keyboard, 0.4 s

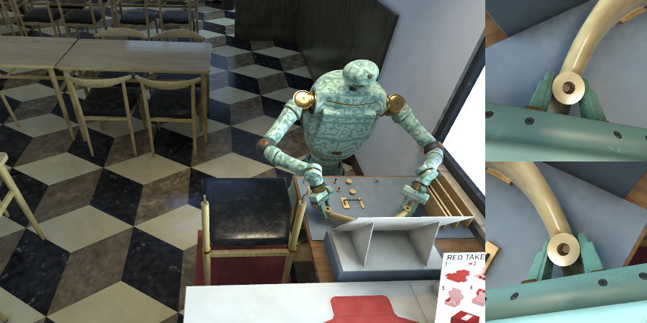R 448 1177 1042, 40 82 -42, -72 -1 -70, 35. L 820 1177 1062, -35 82 -46, -79 0 62, 35. Base. Camera 1976, 3 65 76, 100 -5 0

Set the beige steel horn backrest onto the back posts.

R> r17 x10 L> r17 x10
